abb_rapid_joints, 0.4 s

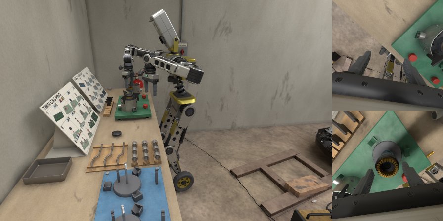R joints 103 24 -98 107 -80 84 -59, 384 -45 153, 0 -1 -100, -64 -77 0, 67. L joints 98 83 -79 132 -77 103 -108, 298 314 202, 0 0 -100, 37 -93 0, 76. Torso joints 426. Base. Camera 562 1429 571, -29 -87 -40, -95 31 1
T_ROB_R: MoveAbsJ [102.9,24.0,-98.5,107.1,-79.6,83.9,-58.9], vmax, fine, tool0;
T_ROB_R: g_MoveTo 66.9;
T_ROB_L: MoveAbsJ [97.9,83.4,-79.4,131.8,-76.8,103.0,-108.4], vmax, fine, tool0;
T_ROB_L: g_MoveTo 76.3;
Set_torso [426.2];
Set_base [0.0,0.0,0.0];

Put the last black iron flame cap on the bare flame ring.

T_ROB_R: MoveAbsJ [106.8,35.6,-95.5,115.9,-75.8,88.3,-62.5], vmax, fine, tool0;
T_ROB_L: MoveAbsJ [92.7,78.7,-81.9,117.4,-84.5,99.2,-115.8], vmax, fine, tool0;
T_ROB_L: g_MoveTo 70.3;
